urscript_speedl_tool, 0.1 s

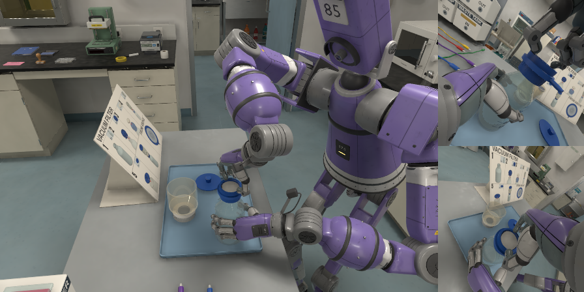R 35 518 582, 0 100 0, -55 0 84, 30, tips 15 17 107, 16 78 108, 6 45 64, -10 42 58. L 25 619 588, -54 34 77, 82 0 57, 77, tips 15 0 124, 21 -92 125, 4 -93 125, -12 -94 121. Base. Camera 712, 0 56 83, 100 0 0

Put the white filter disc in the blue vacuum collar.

speedl(in_tool([0.002, 0.000, -0.054, 0.00, 0.00, 0.00]), a=5) # right
rq_move(169) # right
set_thumb([0.000, 0.000, 0.000]) # right
set_index([0.000, 0.000, 0.000]) # right
set_middle([0.000, 0.000, 0.000]) # right
set_ring([0.000, 0.000, 0.000]) # right
speedl(in_tool([0.000, 0.000, 0.000, 0.00, 0.00, 0.00]), a=5) # left
rq_move(89) # left
set_thumb([0.000, 0.000, 0.000]) # left
set_index([0.000, 0.000, 0.000]) # left
set_middle([0.000, 0.000, 0.000]) # left
set_ring([0.000, 0.000, 0.000]) # left
set_base([0.000, 0.000, 0.00])
